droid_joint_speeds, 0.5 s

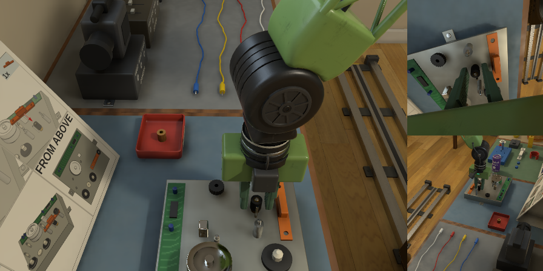R joints -11 37 111 0 33 -80, 785 141 49, 0 0 -100, -100 0 0, 28. Torso joints 531. Base. Camera 851 473 540, 3 -70 -71, -100 -3 -1

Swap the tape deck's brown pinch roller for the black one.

[-0.02, -0.10, 0.15, 0.00, -0.05, 0.00, 0.73, 0.000, 0.000, 0.000, 0.000]
